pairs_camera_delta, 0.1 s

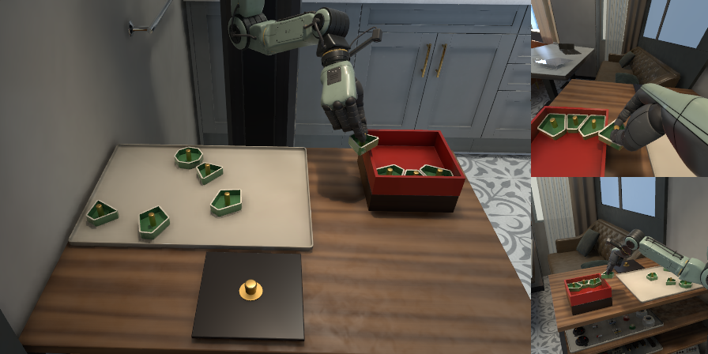R 220 -102 1026, 42 83 38, -35 53 -77, 0, tips 20 43 148, 22 70 150, 8 54 76, -13 51 68. Camera 707, 0 -79 -62

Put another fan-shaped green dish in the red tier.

position x=+33 y=-5 z=-6 rotation rx=+0.0 ry=-7.2 rz=-6.3 grip=-1 thumb thumb_x=+1 thumb_y=+8 thumb_z=-2 index index_x=+1 index_y=-6 index_z=-2 middle middle_x=+0 middle_y=-1 middle_z=+0 ring ring_x=+0 ring_y=-1 ring_z=+0
